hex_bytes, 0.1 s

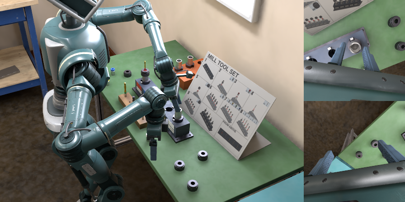R 10 985 1016, 0 100 0, 8 0 100, 110. L 111 1048 1321, 30 95 -3, -15 2 -99, 42. Base. Camera 2014, 0 61 79, 100 0 0

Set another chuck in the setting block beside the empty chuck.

8008008008008008000008157107B280080080095F800800800
